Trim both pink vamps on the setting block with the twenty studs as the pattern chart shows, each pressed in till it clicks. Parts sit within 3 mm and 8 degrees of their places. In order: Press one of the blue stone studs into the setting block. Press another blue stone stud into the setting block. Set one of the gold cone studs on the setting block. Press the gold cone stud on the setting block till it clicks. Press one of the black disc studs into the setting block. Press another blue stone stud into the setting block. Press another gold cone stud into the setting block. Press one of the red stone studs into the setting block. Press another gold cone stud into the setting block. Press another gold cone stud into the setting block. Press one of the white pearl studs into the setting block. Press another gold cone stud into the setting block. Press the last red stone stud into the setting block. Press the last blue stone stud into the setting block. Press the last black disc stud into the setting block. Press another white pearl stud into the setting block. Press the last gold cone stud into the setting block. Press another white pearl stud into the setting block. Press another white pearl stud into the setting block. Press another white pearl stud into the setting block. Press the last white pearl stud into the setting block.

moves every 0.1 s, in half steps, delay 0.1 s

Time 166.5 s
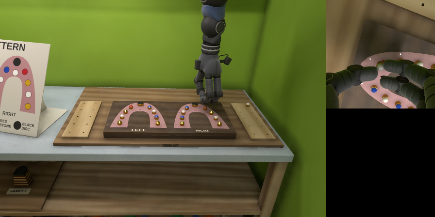C528 R540602462501600500533500405005t500484659i515513661m485510659e564448378

R459516480500480500500e499532498
R476518487500488500500e494524505
R489510496500494500500e494516505
R495504498e495514504
hold
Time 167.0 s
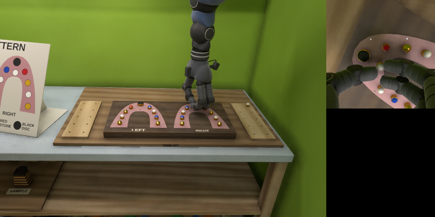C528 R533606458500600500544500410005t500484659i515513661m485510659e564452377

hold
hold
R498500496
R498502496i500496498
R498504496
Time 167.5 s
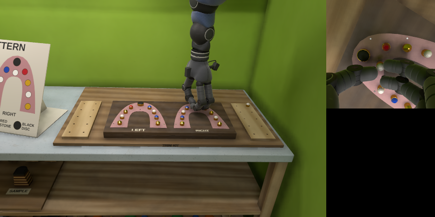C528 R533606458500600500544500410005t500484659i515513661m485510659e564452377

R497506499
hold
hold
hold
hold
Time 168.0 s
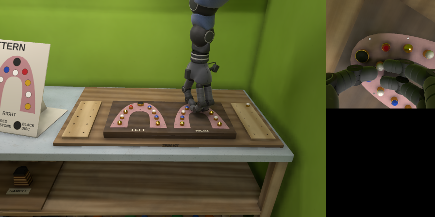C528 R533608458500600500544500410005t500484659i515513661m485510659e564453377

hold
R499496498
hold
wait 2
R497502499t500505498i500493496m500497499
R497506499t500510495i500489494m500493497
